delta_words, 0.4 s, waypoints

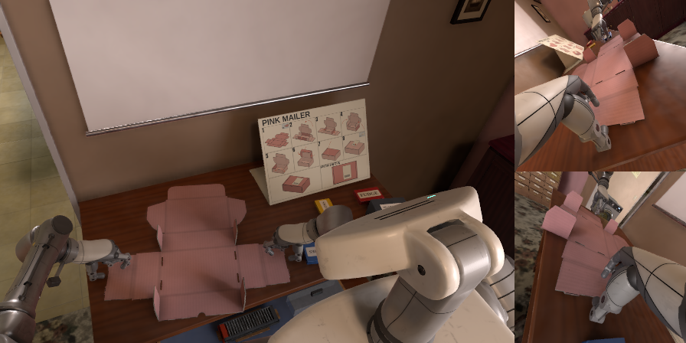R 129 969 663, -14 99 2, -97 -14 20, 27, tips 15 21 122, 17 81 123, 6 47 80, -10 44 71. L -351 969 592, 13 99 7, -87 14 -47, 27, tips 15 -21 122, 17 -80 124, 6 -47 80, -11 -43 71. Base. Camera 1745, 4 68 73, 100 -6 0

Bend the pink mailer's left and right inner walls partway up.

R left 8 down 10 near 2 open 1t500501500i500500500m500500499r500499500 L right 8 down 12 away 4 close 1t500499500i500500500m500500500r500500500 B501500500
